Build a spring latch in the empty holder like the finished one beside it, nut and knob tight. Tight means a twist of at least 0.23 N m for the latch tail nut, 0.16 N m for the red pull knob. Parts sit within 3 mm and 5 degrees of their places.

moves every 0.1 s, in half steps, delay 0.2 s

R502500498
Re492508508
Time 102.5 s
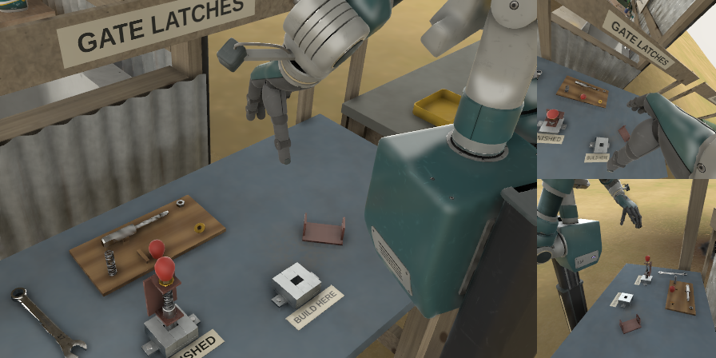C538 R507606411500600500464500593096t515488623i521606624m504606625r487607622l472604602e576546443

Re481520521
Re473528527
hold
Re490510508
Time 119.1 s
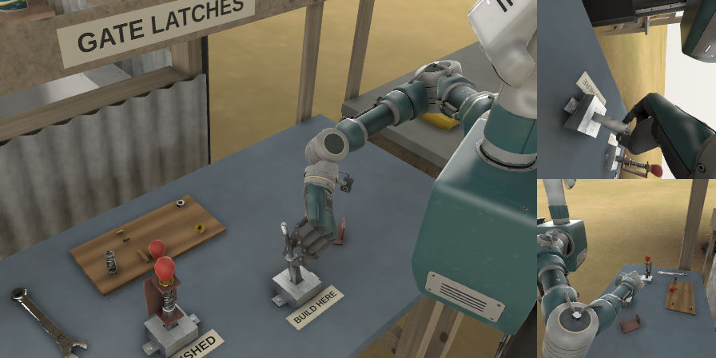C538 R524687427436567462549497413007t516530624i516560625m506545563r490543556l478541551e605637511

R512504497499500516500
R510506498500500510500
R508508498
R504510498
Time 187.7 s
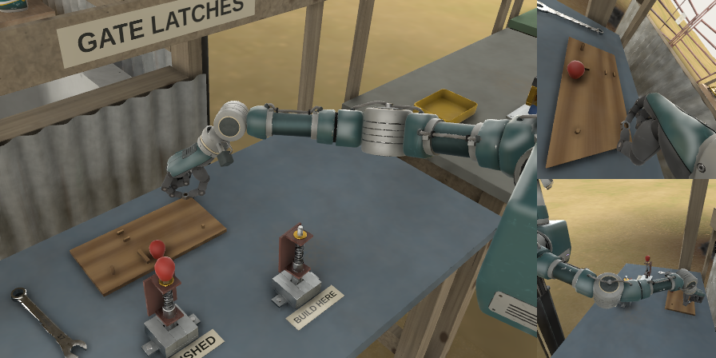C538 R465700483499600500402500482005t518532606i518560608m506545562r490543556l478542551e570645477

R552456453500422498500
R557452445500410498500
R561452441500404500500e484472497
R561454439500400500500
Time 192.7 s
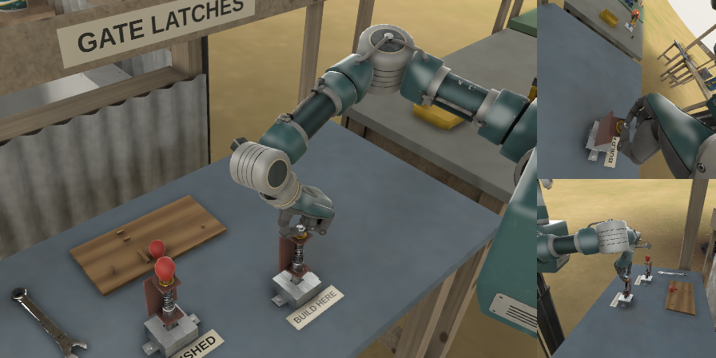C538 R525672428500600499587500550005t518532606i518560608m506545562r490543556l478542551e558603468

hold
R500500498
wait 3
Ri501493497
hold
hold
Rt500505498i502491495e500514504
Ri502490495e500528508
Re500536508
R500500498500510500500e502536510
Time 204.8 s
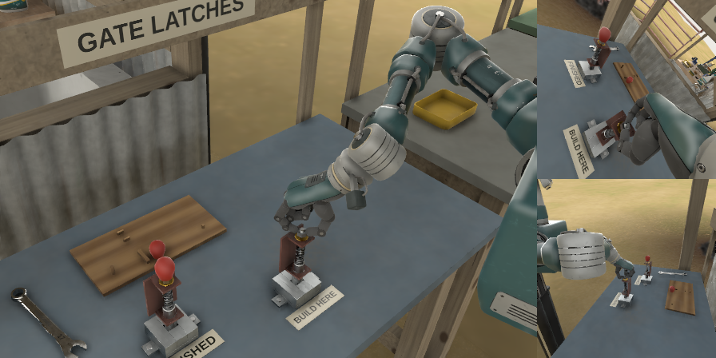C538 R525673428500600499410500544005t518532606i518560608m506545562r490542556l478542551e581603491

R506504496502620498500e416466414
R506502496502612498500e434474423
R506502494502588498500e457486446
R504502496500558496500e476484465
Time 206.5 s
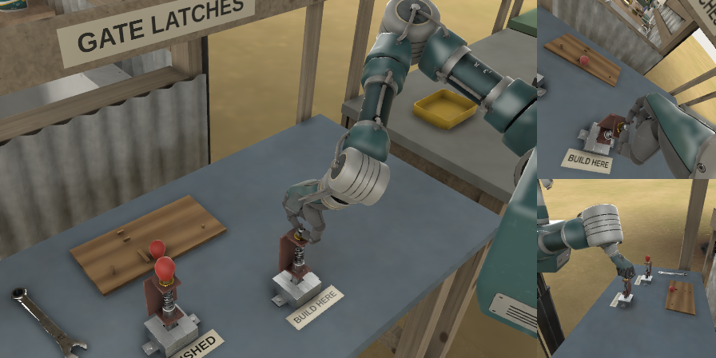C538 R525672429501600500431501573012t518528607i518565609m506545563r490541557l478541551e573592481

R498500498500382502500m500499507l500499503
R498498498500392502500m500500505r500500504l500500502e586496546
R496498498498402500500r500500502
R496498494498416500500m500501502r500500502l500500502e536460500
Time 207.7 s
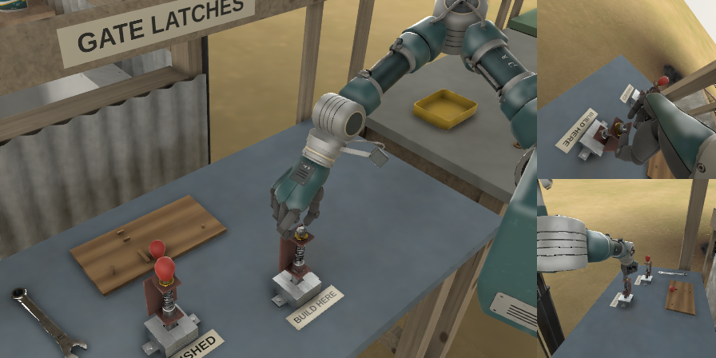C538 R524671429500600500443500418017t517525606i517570608m506543574r490540566l479539559e597601498

R500500494502402500500
R502500494502386502500
R502500492500380502500e414520450
R502500494500380500500e409502440
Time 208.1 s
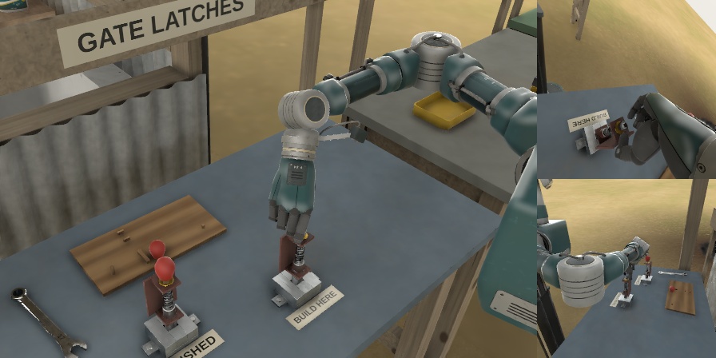C538 R524672428500600500510500400017t517525606i517570608m506543574r490540566l479539560e586618495

R504500496502380500500e413488434
R506500496504380502500e423480434
R504498498504380502500e431478433
R504500498504380502500e441446433
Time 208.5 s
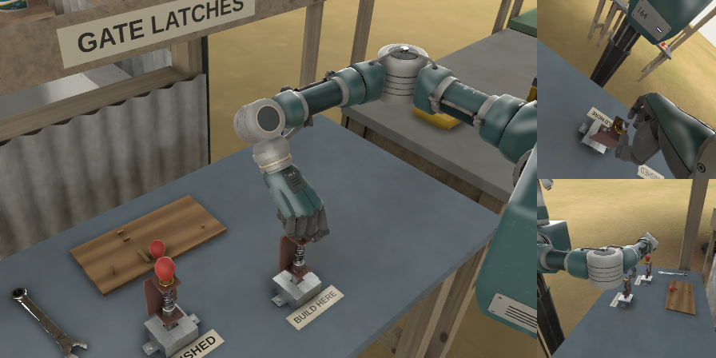C538 R525671427500600499583500444017t517525606i517570608m506543574r490540566l479539560e569617482

R502500500504380502500e453434438
R504500502504390502500e468442449
R504500500502416500500e480454463
R502500500502446500500
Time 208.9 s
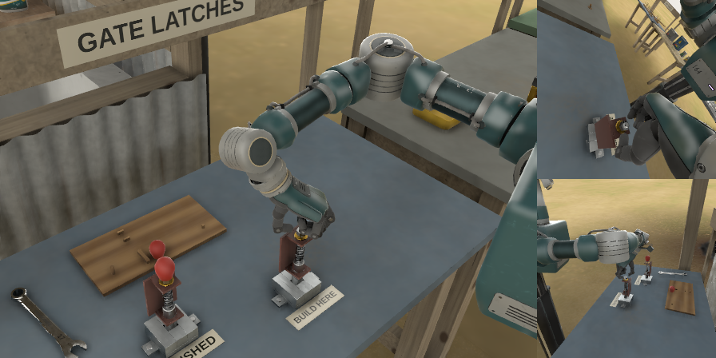C538 R525671427500600499596501526017t517525606i517570608m506543574r490540566l479539560e559606470

R500500500502474500500
hold
hold
hold
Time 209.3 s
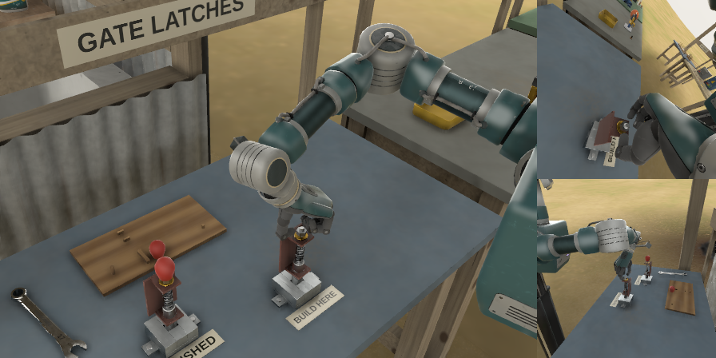C538 R525672428500600500587500550017t517525606i517570608m506543574r490540566l479539560e558602468

hold
Re500518506
Re500534510
Rt500503500i500497500e500534508
R504504498t501505500i501495500
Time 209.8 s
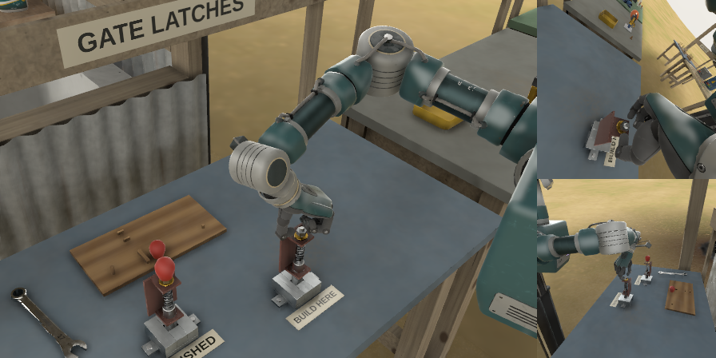C538 R525671428500600500587500549017t517525606i517570608m506543574r490540566l479539560e558606469

R506506496i501495500
Ri501495500
R502502496i500495500
Rt500501500i500495500
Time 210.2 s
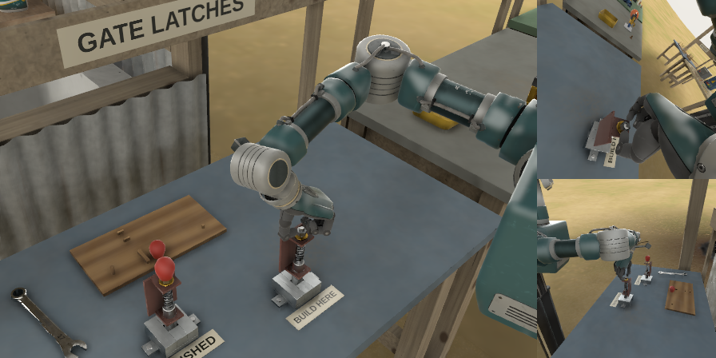C538 R526672428500600500587500549010t518529606i518565608m506543574r490540566l479539560e558608469

R502502498t500502500i501495500
Rt500503500i501495500
R502502498500504500500t500501500i500499500
R500500496500524500500t500503498i500496497m500500499r500500499l500500499
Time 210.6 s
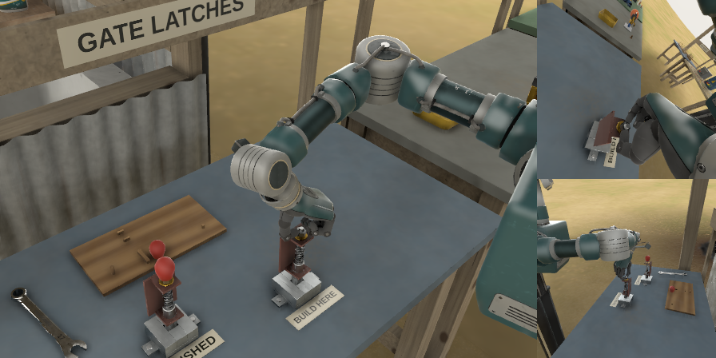C538 R526673428500600500587500549006t518531606i519560608m506543574r490540566l479539560e558608469

R500502496500550500500t501508496i501492495m500500497r500500497l500500497
R500502496500582500500t501510495i502490494
R500500496500606500500m500500497r500500497l501500497e528516537
R500500498498616500500t500510496i502488494m500500497r500500497l501500498
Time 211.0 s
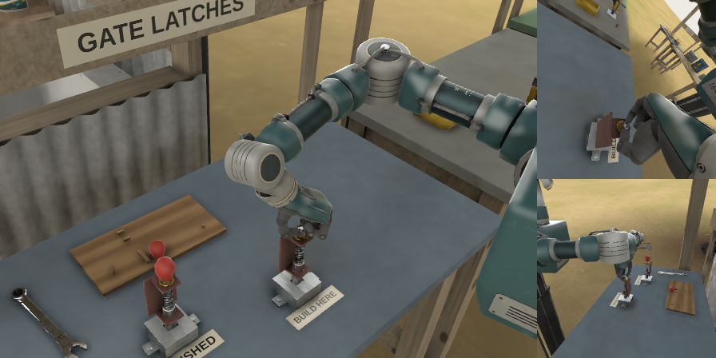C538 R526673427500600500599500516004t518532606i518560608m506543572r490540563l479539557e560611472

R498500498498620500500m500500497l501501498e551512558
R500500498500620500500m500500497r500500497l500500498
R500500498500620500500e573504565
R498500498498620500500m500500497r500500497l500500498e583496564
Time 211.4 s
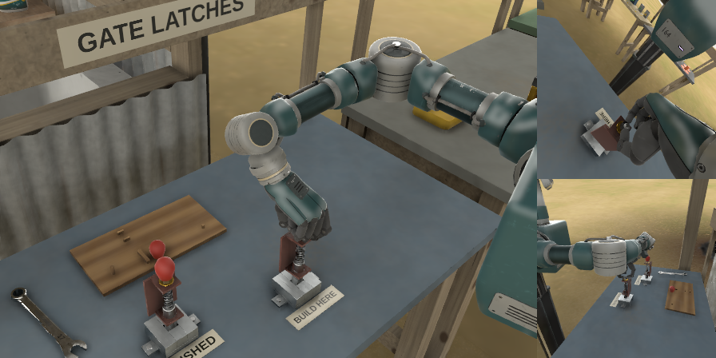C538 R525673427500600501576501435004t518532606i518560608m507544568r491540560l479540555e570613483

R498500500498620502500
R500500500500620502500m500500497r499501498l500501498e591478552
R502500500498614500500e582458538
R500500498498596500500
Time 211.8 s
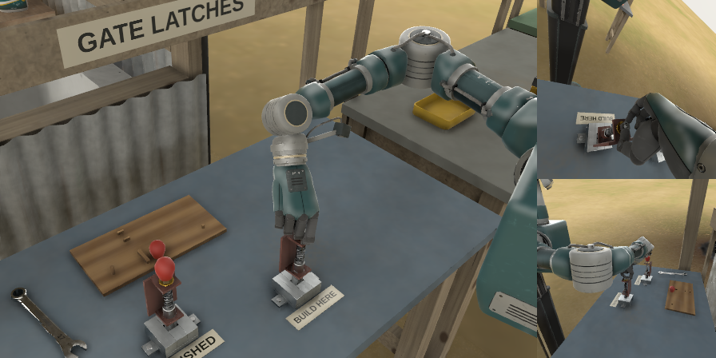C538 R525673428500600501498501400004t518532606i518560609m507544565r490540558l479540552e588610495

R500500498498576502500m500501498r500501499l500501499
R500500498500568502500
R502502498500564500500
R504502498500560500500m500501500r500502499e510462494
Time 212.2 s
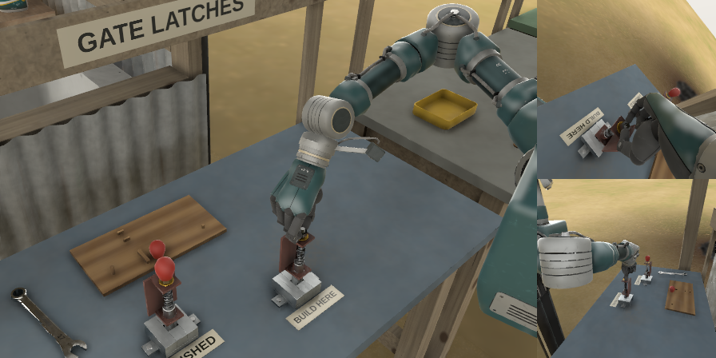C538 R525673428500600500441500420005t518532606i518560609m507544563r490541556l478541551e597599498

R506502496500558500500e510508506
R504502498500558500500e509546516
R502502500500564500500
R502502500500576500500
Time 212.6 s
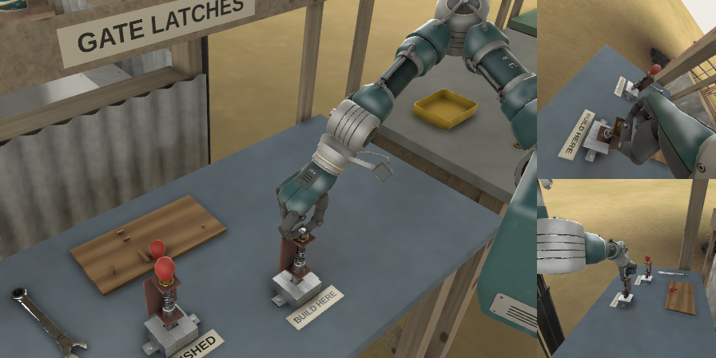C538 R525673428500600500412500452005t518532606i518560609m507545563r490543556l478542551e599598498

R502502496500584500500
R502502496500594498500e437516475
R502504498500608498500
R504504498502618498500e395510439
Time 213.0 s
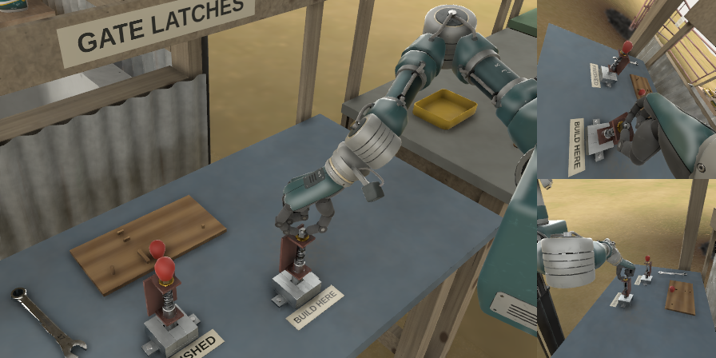C538 R526673428500600499400500510005t518532606i518560609m507545563r490543556l478542551e591603496

R504504496502622498500
R504504496502620498500e404484416
R506504496502620498500e420464416
R506502496502604498500e443468431
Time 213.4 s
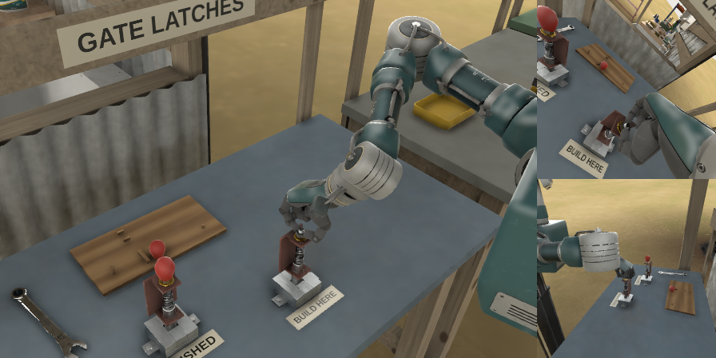C538 R526673428499600499443501582005t518532606i518560608m507545563r490543556l478542551e570604482

R506502496502578496500e463472448
R504502498502548496500e478478465
R504502496
R504502496500506498500
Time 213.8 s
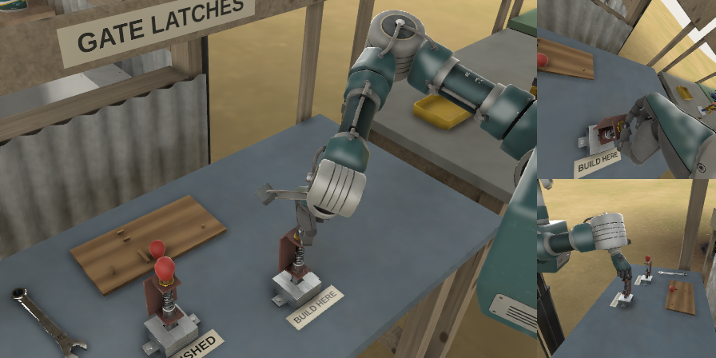C538 R526673428499600500498500600005t518532606i518560609m507545563r490543556l478542551e561597470

hold
hold
R502500496t500507497i502491495
R502498496500494498500t500502499i500497499
R500496498500476498500t500499500i500501500
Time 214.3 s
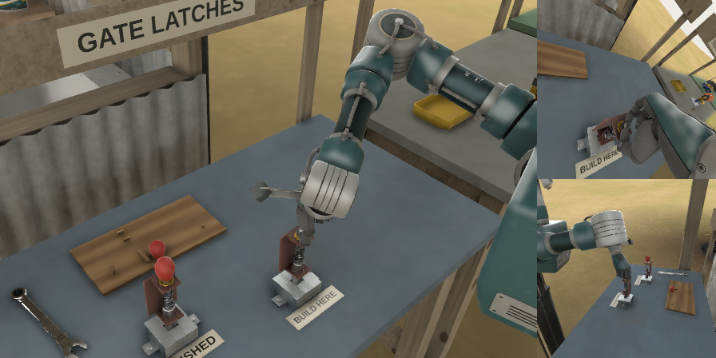C538 R526673428499600500501500600005t518532606i518560609m507545563r490543556l478542551e561597470

R500494498500454500500t500498500i500502500e519482517
R500494500500422500500t500497501i500502500
R500496500500396500500t500497500i500502500e556474551
R500496502500384500500t499494500i499507500m500499502r500499502l500499501
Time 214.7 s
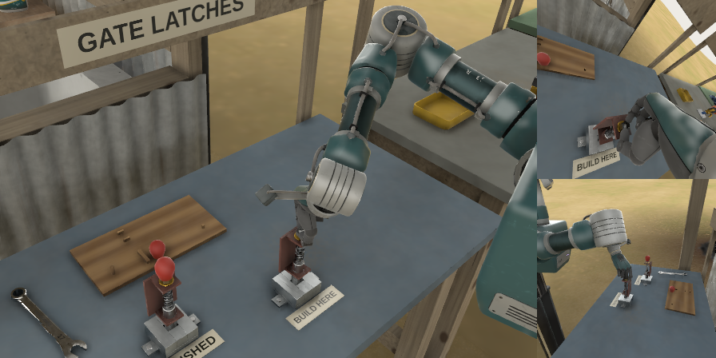C538 R526672428500600500476500597007t518531606i518562609m507545563r490543556l478542551e565593474

R498498500500382500500t499494500i499507499m500498506r500498504l500499503e590488574
R498498498500382500500t499496500m500498507r500497505l500499503
R498498496500382502500m500499507r500499506l501499505e601500563
R498498498500392502500m500500505r500499503l500500503
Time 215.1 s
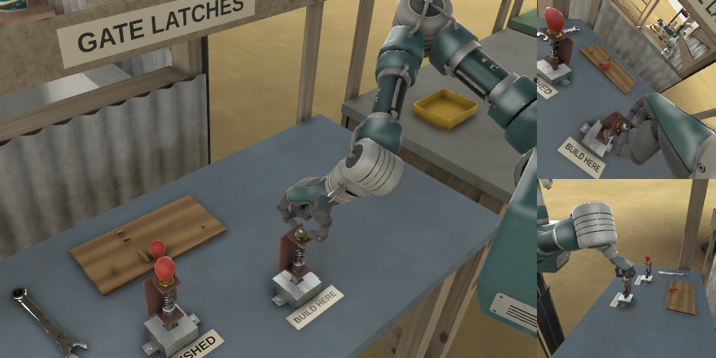C538 R526672429501600500411501546016t517525607i517568608m507544567r490541558l478541553e583591488

R498498496498402500500m500501504r500500502l500500503e563482523
R496498496498416500500r500500502l500500502e534458498
R494498496498436502500r500500502
R496498496498450502500r500500502
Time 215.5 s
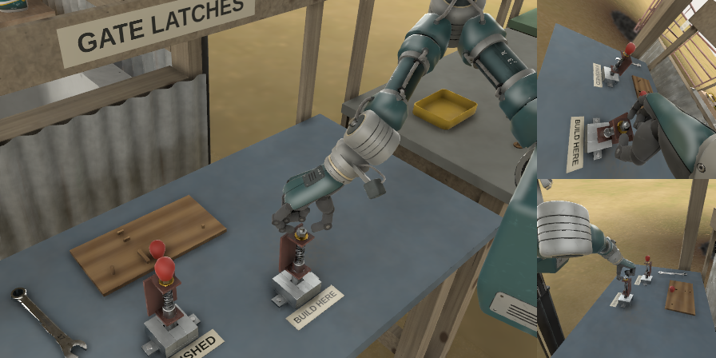C538 R526672429501600501404501471017t517524607i517569608m507544573r490540563l478540557e596586493

R498498498500454500500r500500502l500500501e504506504
R496498498500454500500e509554528
R500500498500448500500e510594540
R502500498500438500500l501499501e502608534
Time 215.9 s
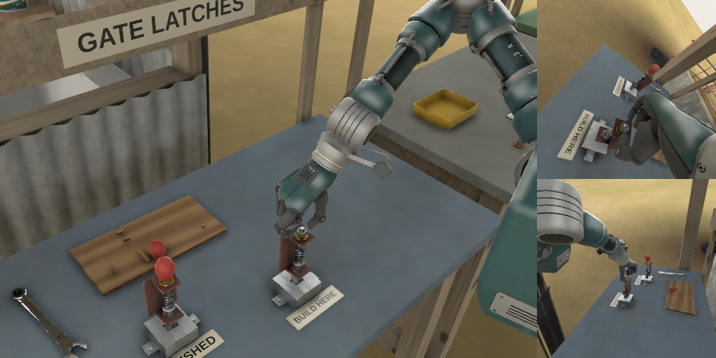C538 R525672428500600501422501437018t517524607i517569608m507544574r490540565l478540559e597587494

R502500496500430502500
R500500492500422502500
R500500492502404500500e447552484
R502500492502388500500e428542469
